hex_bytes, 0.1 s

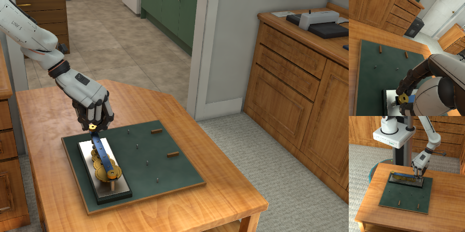R -211 684 1014, 0 100 -1, 98 -1 -19, 14, tips 14 48 177, 39 78 178, 16 89 178, -14 59 88, -30 58 80. Base. Camera 792, 4 53 85, 100 -7 0

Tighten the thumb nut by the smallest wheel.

800800800800800800FFF8147FE7FE7F08108007E57F27FF800800800800800800800800800
